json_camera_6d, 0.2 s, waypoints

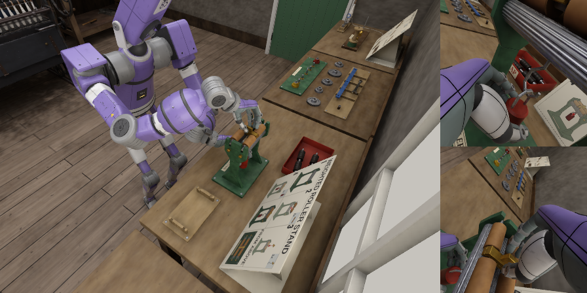R 100 -70 856, 30 76 58, 64 -60 47, 17, tips 15 30 125, 22 61 126, 4 62 125, -12 57 122. L 95 49 980, 56 83 -3, -74 48 -48, 43, tips 15 -18 124, 21 -76 126, 3 -76 125, -13 -72 121. Base. Camera 835, 3 -68 -73
{"right": {"position": [0.100, -0.070, 0.856], "rotation": [-0.704, -0.232, 0.671, 0.645, -0.605, 0.468], "gripper": 0.017, "thumb": [0.015, 0.030, 0.125], "index": [0.022, 0.061, 0.126], "middle": [0.004, 0.062, 0.125], "ring": [-0.012, 0.057, 0.122]}, "left": {"position": [0.095, 0.049, 0.980], "rotation": [0.381, -0.285, -0.879, -0.737, 0.480, -0.475], "gripper": 0.043, "thumb": [0.015, -0.018, 0.124], "index": [0.021, -0.076, 0.126], "middle": [0.003, -0.076, 0.125], "ring": [-0.013, -0.072, 0.121]}, "base": [0.000, 0.000, 0.000]}

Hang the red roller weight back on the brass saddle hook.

{"right": {"position": [0.100, -0.070, 0.856], "rotation": [-0.704, -0.232, 0.671, 0.645, -0.604, 0.468], "gripper": 0.023, "thumb": [0.015, 0.028, 0.124], "index": [0.021, 0.066, 0.125], "middle": [0.004, 0.065, 0.125], "ring": [-0.012, 0.066, 0.122]}, "left": {"position": [0.095, 0.049, 0.980], "rotation": [0.382, -0.284, -0.879, -0.737, 0.480, -0.475], "gripper": 0.050, "thumb": [0.015, -0.014, 0.124], "index": [0.021, -0.080, 0.126], "middle": [0.003, -0.080, 0.125], "ring": [-0.013, -0.079, 0.121]}, "base": [0.000, 0.000, 0.000]}
